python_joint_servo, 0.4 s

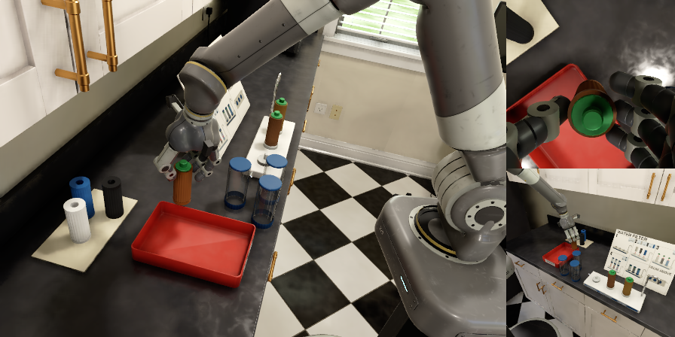R joints 10 27 -12 110 -14 36 118, 578 -236 1083, 16 -21 -96, -80 -60 0, 38, tips 0 -31 176, 30 26 178, 0 31 179, -30 28 178. Torso joints 890. Camera 518 470 1640, -12 -79 -60, -99 4 14
arm.servo_j([0.179, 0.463, -0.216, 1.921, -0.250, 0.628, 2.052])
arm.gripper.move(0.038)
arm.move_thumb(0.000, -0.031, 0.176)
arm.move_index(0.030, 0.026, 0.178)
arm.move_middle(0.000, 0.031, 0.179)
arm.move_ring(-0.030, 0.028, 0.178)
torso.move(0.890)

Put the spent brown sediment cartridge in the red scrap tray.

arm.servo_j([0.062, 0.561, -0.214, 1.903, -0.262, 0.559, 2.221])
arm.gripper.move(0.023)
arm.move_thumb(0.000, -0.028, 0.176)
arm.move_middle(0.000, 0.026, 0.178)
arm.move_ring(-0.030, 0.029, 0.178)
